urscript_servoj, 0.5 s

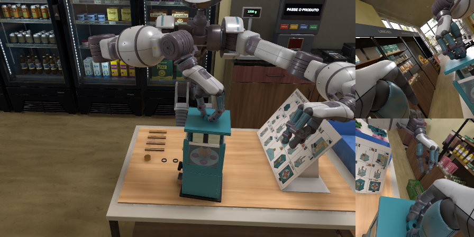R joints 120 31 -81 83 95 -64 -1, 832 1 337, -1 3 -100, 59 81 2, 15, tips 22 40 153, 36 74 155, 9 75 154. L joints 111 34 -70 41 141 -70 -73, 974 235 331, 19 -52 -83, -28 78 -56, 3, tips 22 -41 153, 24 -75 155, 9 -54 93. Torso joints 457. Base. Camera 1608 -92 764, -87 -1 -50, -2 100 1
servoj([2.1029, 0.5482, -1.4137, 1.4552, 1.6546, -1.1197, -0.0162]) # right
rq_move(224) # right
set_thumb([0.022, 0.040, 0.153]) # right
set_index([0.036, 0.074, 0.155]) # right
set_middle([0.009, 0.075, 0.154]) # right
servoj([1.9318, 0.6015, -1.2259, 0.7242, 2.4527, -1.2183, -1.2768]) # left
rq_move(250) # left
set_thumb([0.022, -0.041, 0.153]) # left
set_index([0.024, -0.075, 0.155]) # left
set_middle([0.009, -0.054, 0.093]) # left
set_torso([0.457])
set_base([0.000, 0.000, 0.0000])

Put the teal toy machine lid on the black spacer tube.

servoj([2.1072, 0.5527, -1.4239, 1.4571, 1.6489, -1.1119, -0.0113]) # right
rq_move(254) # right
set_thumb([0.026, 0.074, 0.138]) # right
set_index([0.031, 0.054, 0.147]) # right
set_middle([0.008, 0.058, 0.146]) # right
servoj([1.9295, 0.6009, -1.2261, 0.7225, 2.4530, -1.2189, -1.2782]) # left
rq_move(249) # left
set_thumb([0.022, -0.042, 0.154]) # left
set_index([0.024, -0.074, 0.155]) # left
set_base([0.000, 0.000, 0.0001])
